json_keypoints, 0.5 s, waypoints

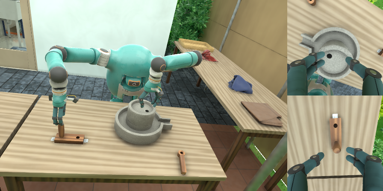R 602 -377 142, -1 0 -100, 100 0 -1, 55, tips 0 -37 145, 12 36 146, -12 36 147. L 532 51 220, -5 -1 -100, 38 -93 -1, 52, tips 0 35 146, 12 -34 147, -12 -34 146. Base. Camera 1370 -156 778, -84 17 -51, 10 98 17
{"right": {"points": [603.4, -377.1, 262.3, 564.5, -376.9, 142.6, 640.0, -377.1, 141.9], "thumb": [0.0, -36.9, 145.5], "index": [11.5, 35.7, 146.2], "middle": [-11.5, 35.7, 146.5]}, "left": {"points": [537.4, 52.0, 339.8, 545.5, 17.1, 219.7, 518.3, 83.9, 220.2], "thumb": [0.0, 35.3, 145.6], "index": [11.5, -33.9, 146.8], "middle": [-11.5, -34.1, 146.4]}, "base": [0.0, 0.0, 0.000]}

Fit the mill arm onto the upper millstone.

{"right": {"points": [603.2, -378.3, 263.4, 564.7, -376.5, 143.6, 640.3, -376.9, 143.2], "thumb": [0.0, -36.6, 145.8], "index": [11.5, 36.1, 146.2], "middle": [-11.5, 36.0, 146.5]}, "left": {"points": [588.8, 121.8, 319.8, 624.3, 111.2, 200.1, 552.8, 119.2, 199.8], "thumb": [0.0, 35.0, 145.6], "index": [11.5, -34.5, 147.5], "middle": [-11.5, -34.2, 146.3]}, "base": [0.0, -0.3, 0.000]}
